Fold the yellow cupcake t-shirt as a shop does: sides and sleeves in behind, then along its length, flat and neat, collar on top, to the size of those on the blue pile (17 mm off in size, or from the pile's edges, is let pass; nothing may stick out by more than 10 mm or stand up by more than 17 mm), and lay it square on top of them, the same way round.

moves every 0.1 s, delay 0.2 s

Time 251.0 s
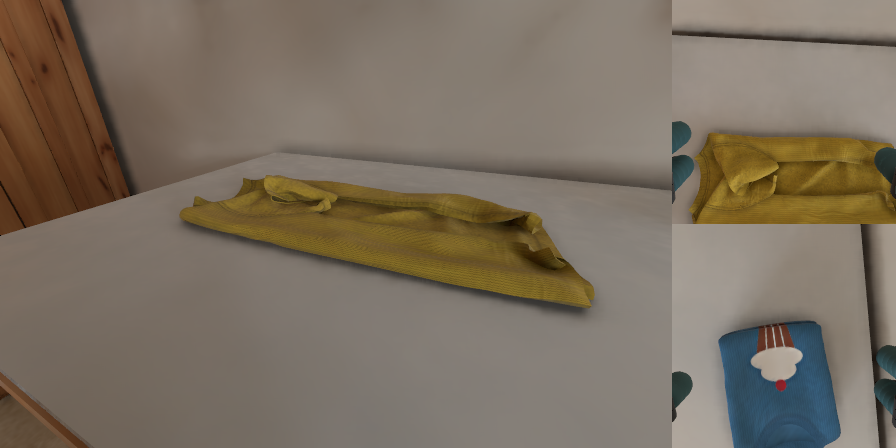C526 R640471305478595521543491590112t500435646i512564647m488564647e621432226 L503459341520587545591501459111t500565646i512436647m488436647e417420310 E524526

R468513504t500506500i500488500m500488500 L479532497t500495500i500512500m500512500
R467515505t500506500i500488500m500488500e500498495 L479532497t500494500i500512500m500513500e477512493
R465516505t500507500i500488500m500489500e499497498 L479533497t500493500i500512500m500512500e479512493
R463517505t500508500i500488500m500488500 L481533497t500492500i500512500m500512500e481513494
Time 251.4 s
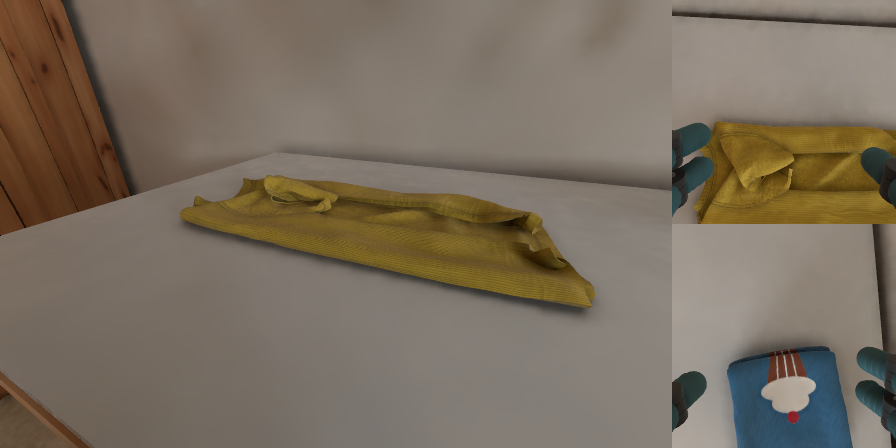C526 R627476306478595521543490590092t500443645i512551647m488552647e623432222 L494472340520587545591501459091t500557646i512448647m488449647e408426309 E524526

R462518505t500509500i500488500m500488500 L483533497t500491500i500512500m500512500
R462521505t500509500i500488500m500488500 L486531497499498499500t500491500i500512500m500512500
R461520505t500509500i500488500m500488500 L488528497498495498500t500491500i500512500m500512500
R461522505499500500500t500509500i500488500m500488500 L490527497495491496500t500491500i500512500m500512500
